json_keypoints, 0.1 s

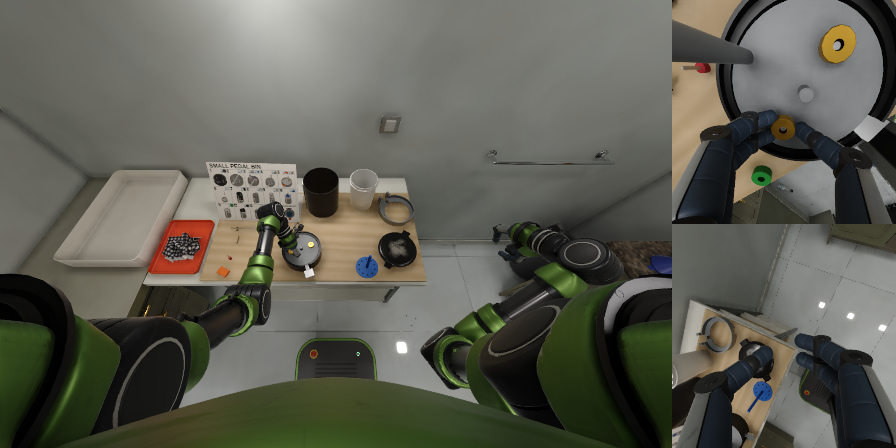R 404 -498 1216, 31 -15 -94, -87 -45 -22, 24, tips 0 -21 145, 12 20 146, -12 20 146. L 524 195 924, 4 4 -100, -72 -70 -5, 18, tips 0 19 145, 12 -16 146, -12 -16 146. Base. Head 0 58. Camera 103 -1 1821, 53 0 -85, 0 -100 0
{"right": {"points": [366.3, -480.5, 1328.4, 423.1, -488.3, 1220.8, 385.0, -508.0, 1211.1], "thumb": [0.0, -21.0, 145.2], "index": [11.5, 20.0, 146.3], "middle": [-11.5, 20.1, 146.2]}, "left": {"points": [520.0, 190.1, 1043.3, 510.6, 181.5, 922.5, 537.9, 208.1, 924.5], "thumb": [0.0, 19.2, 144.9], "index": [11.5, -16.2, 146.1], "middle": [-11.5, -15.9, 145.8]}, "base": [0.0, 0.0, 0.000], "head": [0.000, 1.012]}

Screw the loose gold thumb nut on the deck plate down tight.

{"right": {"points": [366.0, -480.4, 1328.5, 423.1, -488.2, 1220.9, 384.4, -508.2, 1211.1], "thumb": [0.0, -21.2, 145.0], "index": [11.5, 20.4, 146.2], "middle": [-11.5, 19.9, 146.2]}, "left": {"points": [524.1, 189.4, 1045.7, 518.0, 176.2, 924.8, 534.2, 214.7, 927.0], "thumb": [0.0, 21.2, 143.9], "index": [11.5, -19.2, 146.1], "middle": [-11.5, -18.9, 145.8]}}
